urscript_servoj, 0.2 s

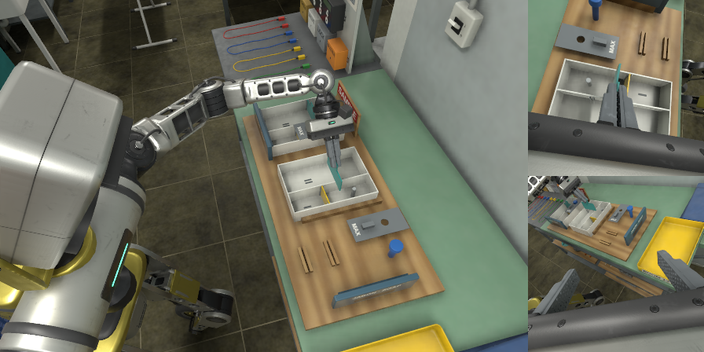R joints 26 63 13 132 -68 80 -3, 344 -196 1138, 38 76 -53, 86 -50 -9, 110. L joints 46 65 -33 75 -72 86 -69, 488 381 950, 22 -62 -76, -94 -33 0, 2. Torso joints 391. Base. Camera 410 -185 1677, -12 57 -81, 99 10 -7
servoj([0.4582, 1.1077, 0.2351, 2.3122, -1.1928, 1.3879, -0.0538]) # right
rq_move(0) # right
servoj([0.7993, 1.1407, -0.5707, 1.3177, -1.2607, 1.4965, -1.2027]) # left
rq_move(251) # left
set_torso([0.391])
set_base([0.000, 0.000, 0.0000])

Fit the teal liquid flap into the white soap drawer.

servoj([0.8885, 1.0858, -0.5913, 1.1028, -1.3073, 1.5838, -1.3343]) # left
rq_move(255) # left
